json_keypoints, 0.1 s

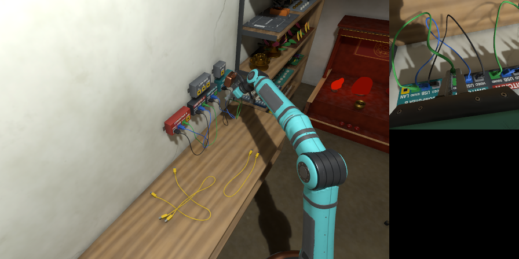R 843 -451 257, 68 11 -72, -17 98 -1, 11. Camera 213 449 1037, 52 -51 -68, -73 -68 -6
{"arm": {"points": [761.3, -464.4, 343.2, 845.9, -465.9, 256.8, 840.6, -435.9, 256.4]}}

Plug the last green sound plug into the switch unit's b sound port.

{"arm": {"points": [790.7, -456.7, 347.3, 877.8, -455.9, 264.2, 875.4, -436.1, 264.3]}}
